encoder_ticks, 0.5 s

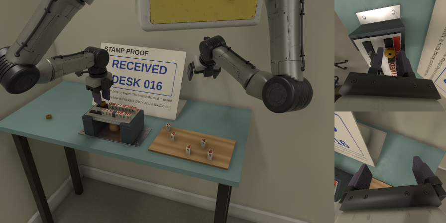R joints -34 1 -24 134 -24 -69 20, 261 -120 961, 57 0 -82, 0 -100 0, 94. L joints -7 46 -33 118 33 -83 -97, 278 289 884, 0 0 -100, 66 -76 0, 32. Torso joints 536. Base. Camera -754 218 1422, 84 -16 -52, -19 -98 0
1667,2065,1771,3569,1777,1267,2276,94,1964,2577,1672,3390,2418,1106,950,32,536,0,0,2048

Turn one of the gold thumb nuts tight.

1666,2064,1771,3569,1777,1267,2276,94,1862,2388,1891,3387,2318,994,1522,32,536,0,0,2048
